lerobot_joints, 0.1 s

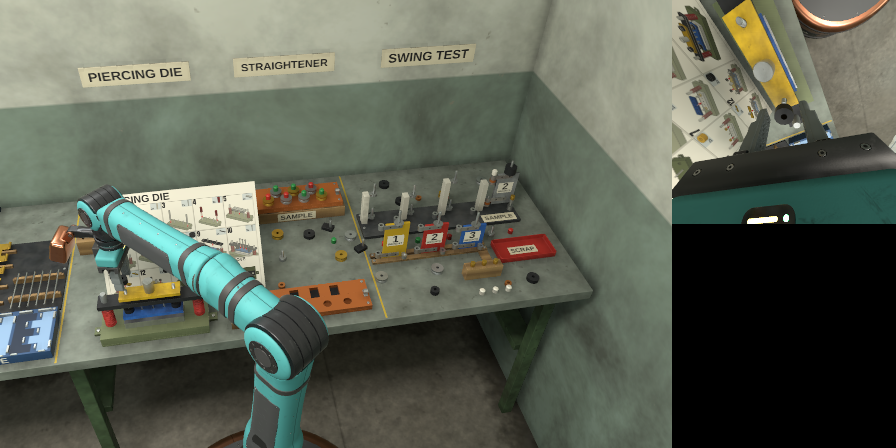R joints -43 -14 110 0 83 -38, 395 310 188, 0 0 -100, -99 17 0, 42. Base. Camera -685 -33 1300, 74 -12 -67, -13 -99 3
{"j1.pos": -42.9, "j2.pos": -13.6, "j3.pos": 110.0, "j4.pos": 0.1, "j5.pos": 83.4, "j6.pos": -37.5, "grip.pos": 38, "forward.pos": 0.0, "left.pos": 0.0, "turn_left.pos": 0.0}

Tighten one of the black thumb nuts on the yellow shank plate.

{"j1.pos": -43.1, "j2.pos": -13.6, "j3.pos": 109.9, "j4.pos": -0.2, "j5.pos": 83.5, "j6.pos": -37.3, "grip.pos": 33, "forward.pos": 0.0, "left.pos": -0.2, "turn_left.pos": 0.0}
